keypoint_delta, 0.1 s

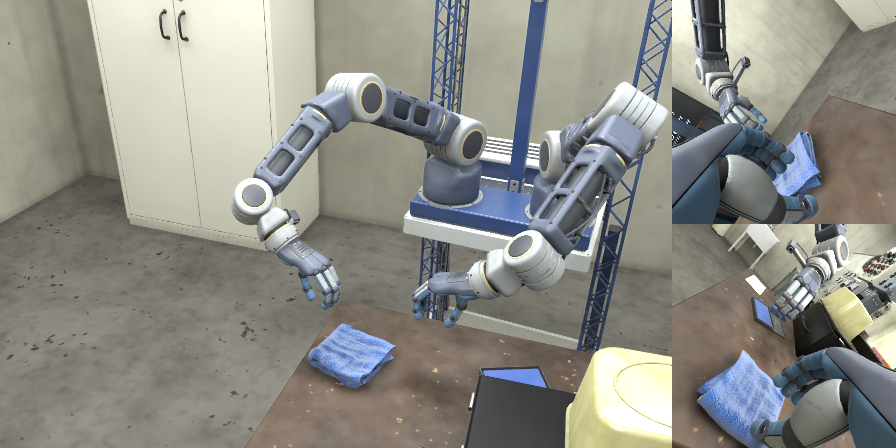R -34 689 990, 18 98 -12, 79 -22 -57, 36, tips 13 15 104, 18 64 105, 3 64 105, -11 64 102. L 170 692 935, -25 97 8, 87 25 -43, 36, tips 13 -15 105, 18 -63 105, 3 -64 105, -11 -64 102. Camera 1618, -1 48 88, 100 1 0

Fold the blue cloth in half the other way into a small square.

R499499504500500497493502502t500500500i500500500m500500500r499500499 L500499501504499498503501498t500500500m500500500
